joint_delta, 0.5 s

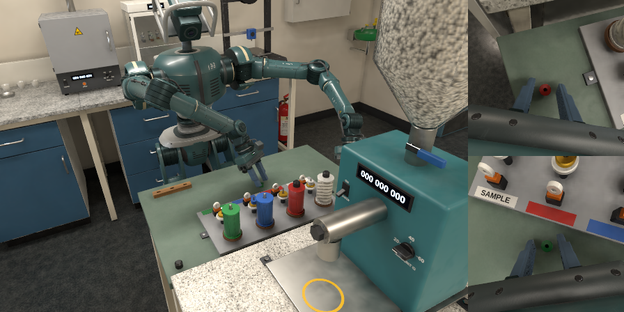R joints 102 -4 -125 99 -120 47 91, 437 103 26, 43 25 -87, 51 -86 0, 37. L joints 85 60 -106 74 -75 40 -23, 589 387 27, 44 -25 -86, -49 -87 0, 37. Torso joints 409. Base. Camera 1327 -368 709, -80 33 -50, 41 91 -5

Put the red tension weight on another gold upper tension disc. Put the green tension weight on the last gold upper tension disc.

R487498495494486499506500 L487493501490504490493500 B500500500
